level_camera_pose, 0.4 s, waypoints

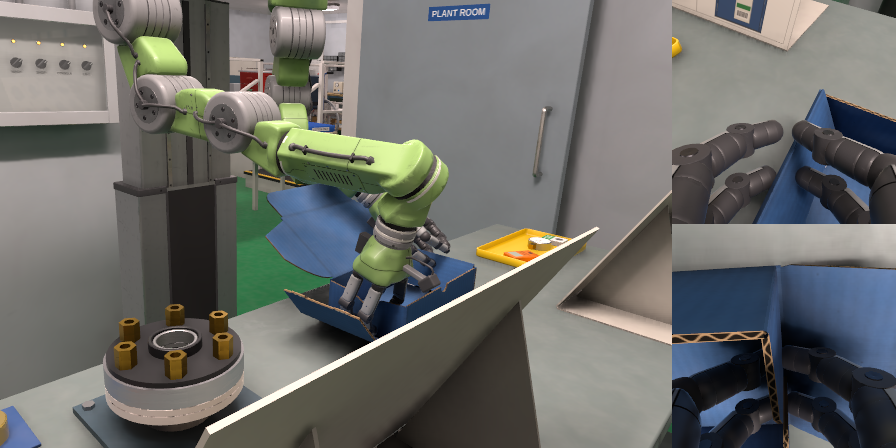R 63 369 753, -19 97 17, -66 1 -75, 0, tips 18 -8 143, 18 4 142, -18 7 143, -18 -5 143. L 203 309 936, 77 61 -19, -24 0 -97, 5, tips 18 13 145, 18 -9 144, -18 -13 145, -18 17 146. Base. Camera 1269, 1 27 96, 100 -5 0
R516592438481597517434501425000t500500500i500500500m500500500r500500500 L551577484577561481476500403005t500500500i500500500m500500500r500500500 B500500500

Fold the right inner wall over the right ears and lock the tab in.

R514596439479596518434500425000t500518491i500475484m500472483r500528482 L550578483576556466453510412000t500491497i500511495m500514494r500484494
